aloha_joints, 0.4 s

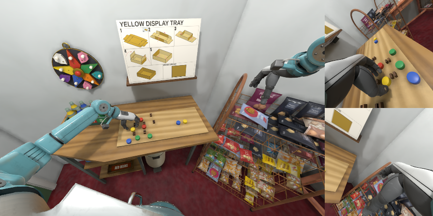R joints 74 39 -41 97 50 -99 36, 565 -254 338, 0 0 -100, 100 0 0, 96, tips 15 -12 123, 21 106 124, 4 106 125. L joints 20 49 -20 96 73 -63 -38, 456 307 49, 0 0 -100, -63 78 0, 40, tips 15 -20 124, 21 -74 125, 4 -75 125. Torso joints 384. Base. Camera 123 21 594, 69 19 -70, 26 -96 0
[0.353, 0.854, -0.357, 1.667, 1.270, -1.105, -0.662, 0.42, 0.015, -0.020, 0.124, 0.021, -0.074, 0.125, 0.004, -0.075, 0.125, 1.299, 0.678, -0.712, 1.697, 0.869, -1.726, 0.632, 1.00, 0.015, -0.012, 0.123, 0.021, 0.106, 0.124, 0.004, 0.106, 0.125, 0.384, 0.000, 0.000, 0.000]

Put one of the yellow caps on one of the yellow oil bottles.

[0.349, 0.846, -0.361, 1.660, 1.259, -1.096, -0.663, 0.42, 0.015, -0.019, 0.124, 0.021, -0.075, 0.125, 0.004, -0.075, 0.125, 1.298, 0.678, -0.712, 1.696, 0.870, -1.725, 0.631, 1.00, 0.015, -0.012, 0.123, 0.021, 0.106, 0.124, 0.004, 0.106, 0.125, 0.384, 0.000, 0.000, 0.000]
